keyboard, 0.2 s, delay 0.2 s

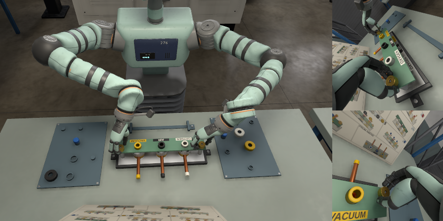R -141 690 430, 0 100 1, -50 0 -86, 25, tips 12 22 104, 20 59 105, 5 59 106. L 145 693 447, 1 100 0, 96 -1 28, 25, tips 14 -21 105, 20 -58 105, 5 -60 104. Base. Camera 771, 2 75 66, 100 -2 0

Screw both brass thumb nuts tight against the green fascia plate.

R> w1 q22 z7 thumb 1 0 0 L> q22 z5 index 0 -1 0 middle 0 -1 1
